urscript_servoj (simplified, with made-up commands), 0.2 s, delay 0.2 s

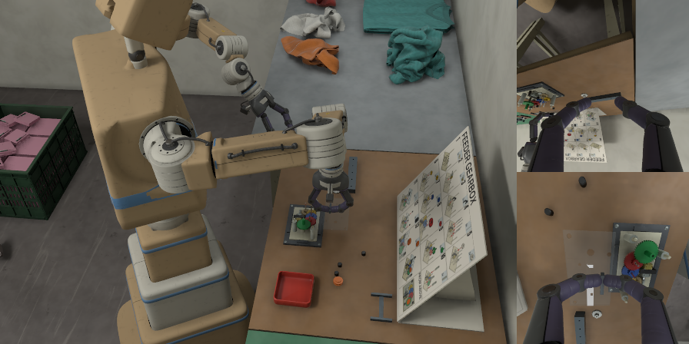R joints 96 19 -116 90 -66 5 9, 410 -193 58, -1 0 -100, -88 48 1, 0, tips 0 -9 129, 0 7 130. L joints 71 43 -87 123 -48 -36 15, 409 112 108, 46 -46 -76, 71 71 0, 35, tips 0 26 146, 0 -25 147. Torso joints 497. Base. Camera -66 -1200 1196, 21 72 -66, 94 -33 -7
right: servoj([1.6829, 0.3301, -2.0220, 1.5638, -1.1498, 0.0914, 0.1643])
right: rq_move(255)
right: set_thumb([0.000, -0.009, 0.129])
right: set_index([0.000, 0.007, 0.130])
left: servoj([1.2400, 0.7504, -1.5148, 2.1480, -0.8356, -0.6304, 0.2569])
left: rq_move(185)
left: set_thumb([0.000, 0.026, 0.146])
left: set_index([0.000, -0.025, 0.147])
set_torso([0.497])
set_base([0.000, 0.000, 0.0000])

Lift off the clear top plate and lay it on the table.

right: servoj([1.5910, 0.2892, -2.0883, 1.3049, -1.0655, 0.1239, -0.0194])
right: set_thumb([0.000, 0.005, 0.120])
right: set_index([0.000, -0.015, 0.115])
left: servoj([1.2400, 0.7508, -1.5150, 2.1497, -0.8358, -0.6313, 0.2574])
set_base([0.000, 0.000, 0.0002])
